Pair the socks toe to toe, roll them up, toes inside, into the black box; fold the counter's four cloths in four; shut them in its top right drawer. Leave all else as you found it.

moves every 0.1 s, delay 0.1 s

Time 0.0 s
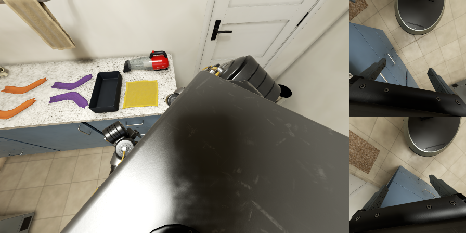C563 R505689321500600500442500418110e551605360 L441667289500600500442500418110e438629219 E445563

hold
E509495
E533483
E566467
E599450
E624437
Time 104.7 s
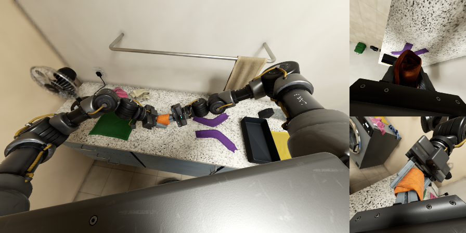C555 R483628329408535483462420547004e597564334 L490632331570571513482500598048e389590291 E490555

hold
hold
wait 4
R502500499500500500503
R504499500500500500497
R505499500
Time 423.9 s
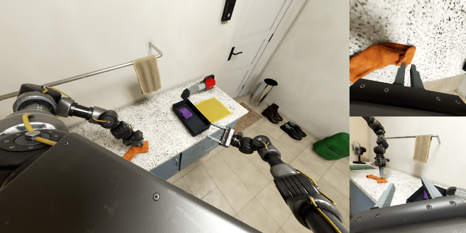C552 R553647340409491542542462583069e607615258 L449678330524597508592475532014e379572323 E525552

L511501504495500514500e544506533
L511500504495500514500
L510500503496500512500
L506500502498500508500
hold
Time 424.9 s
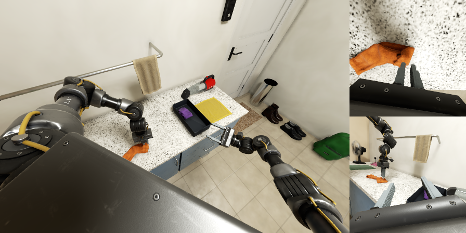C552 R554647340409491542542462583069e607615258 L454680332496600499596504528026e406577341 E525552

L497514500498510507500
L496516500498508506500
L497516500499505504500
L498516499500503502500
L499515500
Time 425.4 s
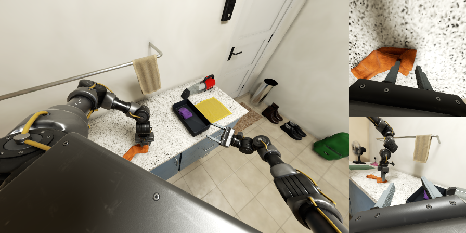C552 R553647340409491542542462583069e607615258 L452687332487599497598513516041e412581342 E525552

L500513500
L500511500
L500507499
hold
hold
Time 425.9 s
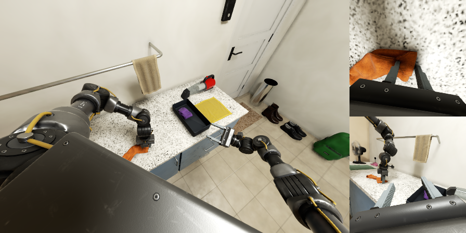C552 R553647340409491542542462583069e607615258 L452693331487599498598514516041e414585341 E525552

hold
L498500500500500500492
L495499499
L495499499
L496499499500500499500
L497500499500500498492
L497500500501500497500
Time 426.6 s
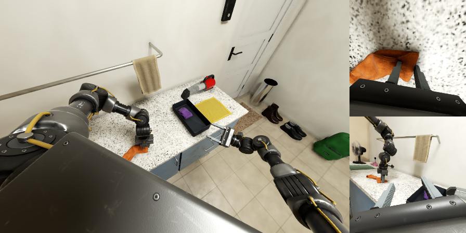C552 R553647340409491542542462583069e607615258 L450692331487599498598513516033e412585341 E525552

L497500500501500497492
hold
L498500499500500498493
L497499500500500497500
L498500500500500498496
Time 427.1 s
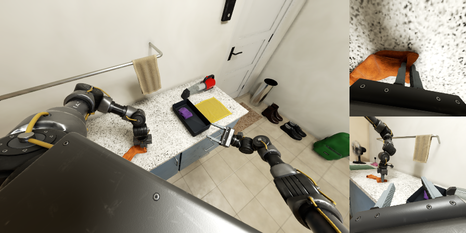C552 R553647340409491542542462583069e607615258 L449692331491600498598509516011e407584339 E525552

hold
L500500500500500500497
hold
hold
hold
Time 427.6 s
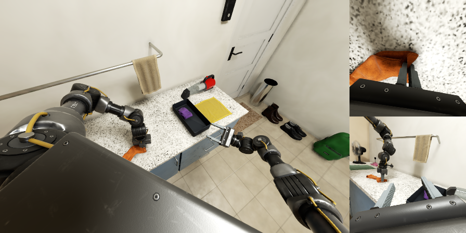C552 R553647340409491542542462583069e607615258 L449692331493600498598507516007e406583338 E525552

hold
L500497500501499496500
L499493499502499491500
L498491499502498489500
L498490499502498489500
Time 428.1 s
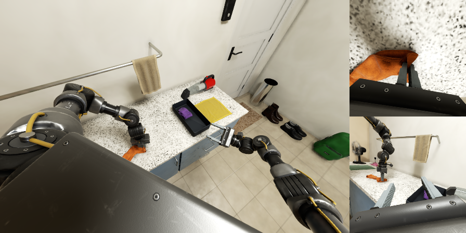C552 R553647339409491542542462583069e607615258 L448690331501600500599499517006e400582336 E525552

L498491499502497488500
L498492498503496487500
L496493498504494487500
L495493497504493487500
L494493497504493486500
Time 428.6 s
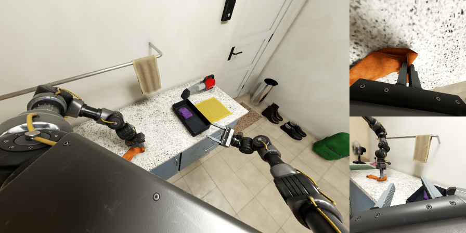C552 R553647340409491541542462583069e607615258 L447686330522597506594477524006e385577327 E525552

L493493496504493485500
L493495496505492484500
L493497497505491485500
L493500497506491486500
L493502496506491487500
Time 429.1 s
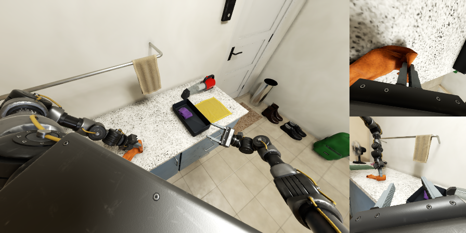C552 R553647340409491541542462583069e607615258 L443683329544588519581452534006e373573315 E525552

L493503496506491487500
L493504496507491488500
L493503496506491489500
L494503496506492489500
L495505497506493490500
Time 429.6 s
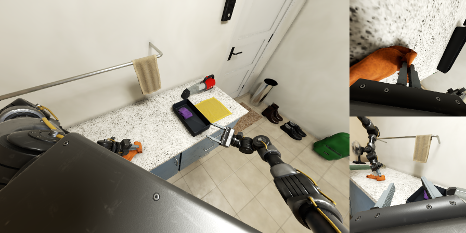C552 R553647340409491542542462583069e607615258 L440684327557574536563433539006e370578309 E525552

L497507497506493491500
L498507498505493492500e508523494
L498507497505494493500
L499504498503496496500
hold
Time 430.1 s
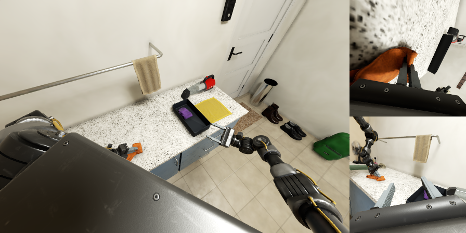C552 R553647340409491542542462583069e607615258 L438688325562561549548421538006e373589305 E525552

hold
hold
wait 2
L499499499501500500513
L499498499
L499498499500500500500
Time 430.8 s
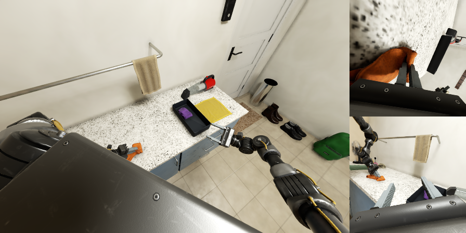C552 R553647340409491542542462583069e607615258 L438688325562560551547420538015e373590304 E525552

L499498499
L499498499
hold
hold
hold
L496498496
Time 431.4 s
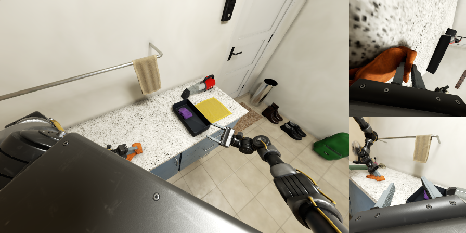C552 R553647340409491542542462583069e607615258 L437687325562561550547420538019e373589304 E525552

L492495493
L489493491
L489491491499500501500
L489489491497500504500
L491489492494500507500
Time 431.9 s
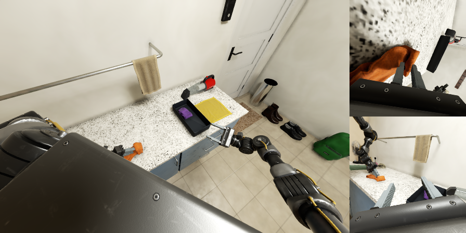C552 R553647340409491542542462583069e607615258 L433684322561561550548421539019e370586303 E525552

L495489496491500510500
L500490500490500512500
L502490502489500514500
L503490502488500515500
L503490502488500515500
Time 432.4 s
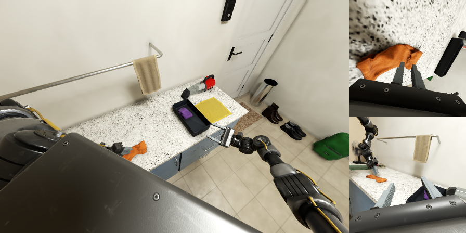C552 R553647340409491542542462583069e607615258 L431679320548579539561438550019e366572305 E525552

L504492502487501514500
L508496505487501514500
L510500508488500514500
L511502510490500514500
L511501510490500513500
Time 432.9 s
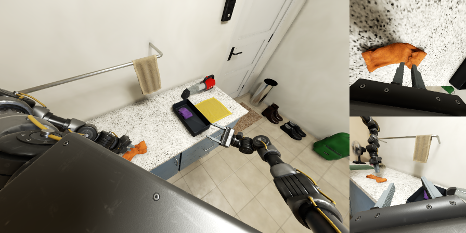C552 R553647340409491542542462583069e607615259 L434676322525595520573468560019e368567311 E525552

L510501509490500512500
L509501508491499511500e533511533
L508501507492499511500
L508501506492500510500
L505501504495500506500
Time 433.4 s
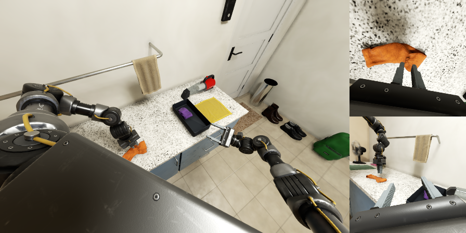C552 R553647340409491542542462583069e607615258 L439676326505600505577493563019e382573326 E525552

hold
hold
hold
hold
L504503501499502502516
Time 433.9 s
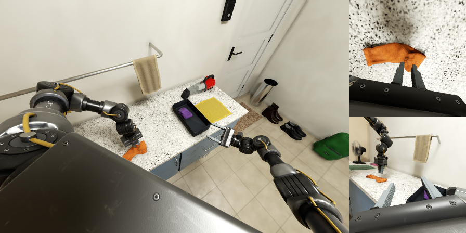C552 R553647340409491542542462583069e607615258 L440676327500600500578500563019e388574330 E525552

L508506502498505503500
L509507503498507503500
L509507504498508503500
L510509504498508504500
L511510504497508504500
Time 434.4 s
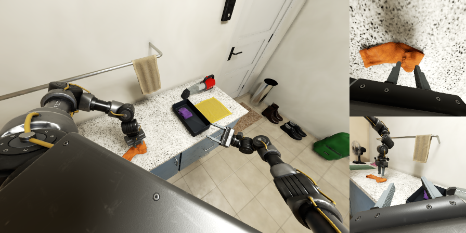C552 R553647340409491542542462583069e607615258 L444680329495600497584506554035e397578335 E525552

L512510504497509504500
L511511504498510505500
L508512503499507504500
L504514502499504502500
L501514500
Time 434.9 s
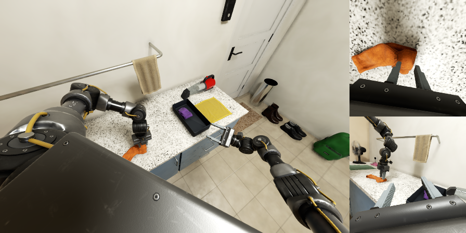C552 R553647340409491542542462583069e607615258 L449685331487599495590514542035e407583339 E525552

L500514499
L499512500
L500511500
L501506500
hold
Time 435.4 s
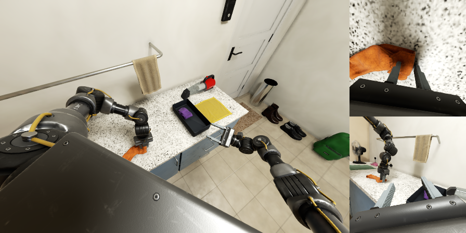C552 R553647340409491542542462583069e607615258 L449692331487599494590515540035e409587338 E525552

hold
hold
hold
L498500499500500500492
L497500498500500499500
L496500498
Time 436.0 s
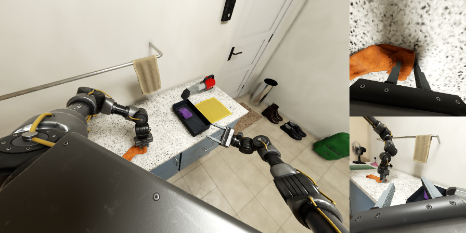C552 R553647340409491542542462583069e607615258 L449692331487599494590515541035e409587338 E525552

L497500499501500498492
L497500499501500498492
L498500499501500498492
L499500499501500498492
L498500499501500498493
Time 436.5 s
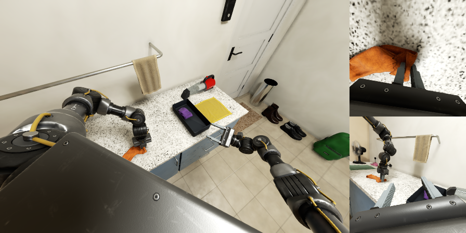C552 R553647340409491542542462583069e607615258 L448692330490599495591511541016e405586337 E525552

L497500499501500497495
hold
L499500500501500499497
hold
hold
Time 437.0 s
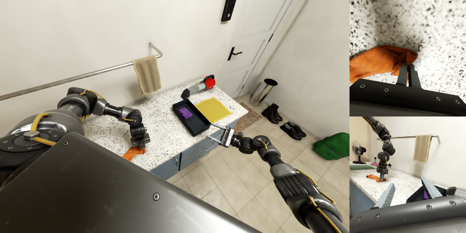C552 R553647340409491542542462583069e607615258 L447692330493600497591508541006e402586335 E525552

L499497499501500497500
L497493498502499494500
L496490497503499493500
L496488497503499492500
L495487497504498491500
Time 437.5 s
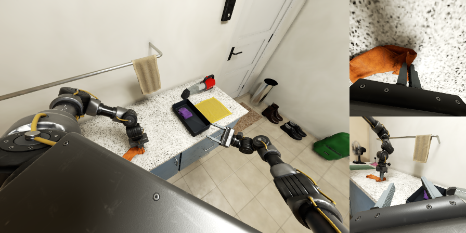C552 R553647340409491541542462583069e607615258 L446689329499600500591501542006e396583332 E525552

L493487497505497490500
L493488496505496491500
L492489496504496491500
L493491497503497492500
L494492498503498493500
